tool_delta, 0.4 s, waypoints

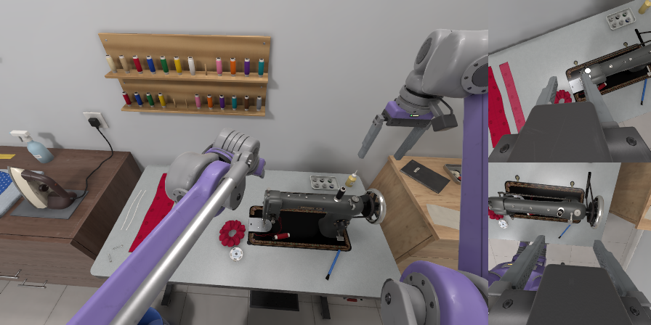R 348 362 381, 0 100 0, 100 0 -7, 80. L 28 459 401, 18 84 51, 94 0 -33, 40. Camera 795, 0 72 70, 100 0 0

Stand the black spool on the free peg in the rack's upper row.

R500500500500500500500 L486630544484546516500
